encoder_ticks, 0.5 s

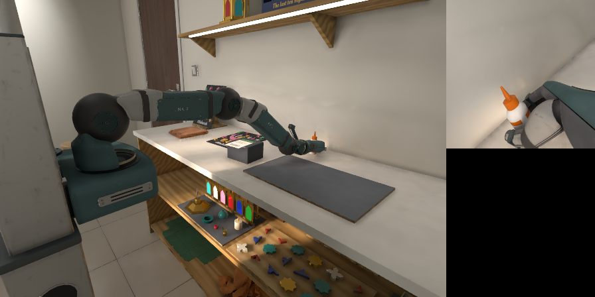R joints 6 83 45 -23 78, 928 -49 32, 79 51 -34, 55 -84 0, 24, tips 16 25 125, 21 63 125, 4 64 125. Torso joints 615. Base. Camera -72 -582 379, 61 73 -32, 76 -65 -2
2112,2996,2564,1785,2933,24,16,25,125,21,63,125,4,64,125,615,0,0,2048

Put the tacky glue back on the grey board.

2112,2996,2564,1785,2933,0,15,32,124,21,58,125,4,59,125,615,0,0,2048
